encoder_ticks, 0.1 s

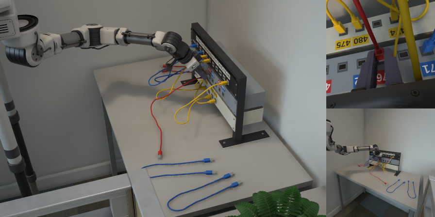R joints -45 74 85 94 -48 -71 -49, 909 -23 167, 60 -2 -80, 3 100 0, 12. Torso joints 680. Base. Camera 298 -1448 1111, 23 78 -58, 95 -31 -4
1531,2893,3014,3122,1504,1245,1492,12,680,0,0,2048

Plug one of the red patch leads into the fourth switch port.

1541,2891,3011,3100,1513,1262,1498,0,680,0,0,2048
